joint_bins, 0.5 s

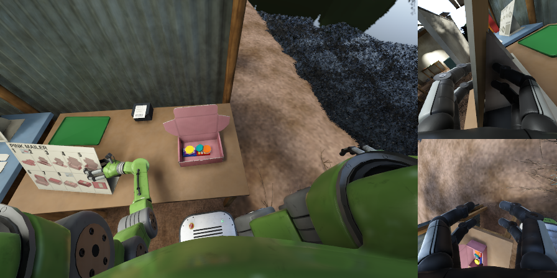R joints 82 -25 75 80 150 146 -123, 247 -577 325, 47 -17 -87, -88 0 -47, 43, tips 18 -30 146, 18 30 147, -18 30 147, -18 -29 147. L joints 16 -11 30 52 65 79 -33, 436 536 141, 13 99 -8, 86 -15 -49, 24, tips 19 15 145, 18 -24 146, -18 -24 145, -18 15 145. Torso joints 803. Base. Camera 99 -10 855, 52 -7 -85, -14 -99 0

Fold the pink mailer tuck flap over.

128 128 128 128 128 128 128 88 128 128 128 128 128 128 128 128 128 128 128 128 147 142 119 118 118 106 148 48 128 130 129 128 133 128 128 133 129 128 127 128 128 128 128 128
